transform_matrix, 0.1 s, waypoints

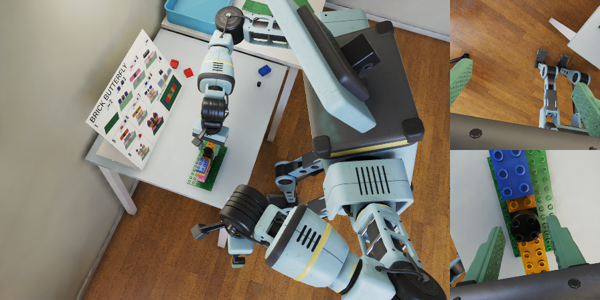R 442 -25 869, 6 16 -99, 94 -35 0, 47. L 386 355 1176, 0 0 -100, 0 -100 0, 110. Base. Camera 458 553 2023, -6 -45 -89, -100 2 5
right matrix: 0.343 0.938 0.059 0.442 0.924 -0.348 0.161 -0.025 0.172 0.000 -0.985 0.869; gripper: 0.047
left matrix: 1.000 0.002 -0.002 0.386 0.002 -1.000 0.000 0.355 -0.002 0.000 -1.000 1.176; gripper: 0.110
base: 0.000 0.000 0.000

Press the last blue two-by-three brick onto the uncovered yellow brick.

right matrix: 0.423 0.904 0.056 0.399 0.895 -0.427 0.128 -0.144 0.140 -0.003 -0.990 0.889; gripper: 0.050
left matrix: 1.000 0.001 0.001 0.385 0.001 -1.000 0.000 0.355 0.001 0.000 -1.000 1.176
